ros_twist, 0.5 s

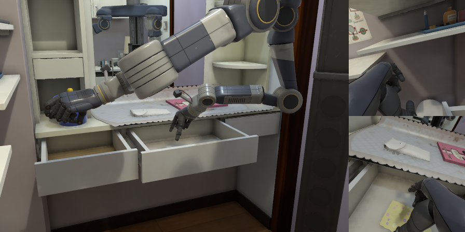R 450 -121 729, 31 26 -91, 66 -75 1, 67, tips 15 -9 124, 15 102 125, 6 43 74, -10 41 66, -21 39 60. L 582 351 887, 57 13 -81, -36 -85 -39, 30, tips 16 -16 107, 16 -77 108, 6 -44 74, -10 -40 66, -21 -39 60. Base. Camera -103 959 1143, 44 -86 -27, -89 -46 0

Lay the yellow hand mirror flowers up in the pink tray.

right_twist: {linear: {x: 0.000, y: -0.001, z: -0.022}, angular: {x: 0.01, y: 0.00, z: -0.04}}
right_gripper: {position: 0.067}
right_thumb: {thumb_x: 0.000, thumb_y: 0.000, thumb_z: 0.000}
right_index: {index_x: 0.000, index_y: 0.000, index_z: 0.000}
right_middle: {middle_x: 0.000, middle_y: 0.000, middle_z: 0.000}
right_ring: {ring_x: 0.000, ring_y: 0.000, ring_z: 0.000}
right_little: {little_x: 0.000, little_y: 0.000, little_z: 0.000}
left_twist: {linear: {x: 0.000, y: 0.000, z: 0.000}, angular: {x: 0.00, y: 0.00, z: 0.00}}
left_gripper: {position: 0.030}
left_thumb: {thumb_x: 0.000, thumb_y: 0.000, thumb_z: 0.000}
left_index: {index_x: 0.000, index_y: 0.000, index_z: 0.000}
left_middle: {middle_x: 0.000, middle_y: 0.000, middle_z: 0.000}
left_ring: {ring_x: 0.000, ring_y: 0.000, ring_z: 0.000}
left_little: {little_x: 0.000, little_y: 0.000, little_z: 0.000}
cmd_vel: {linear: {x: 0.000, y: 0.000}, angular: {z: 0.000}}
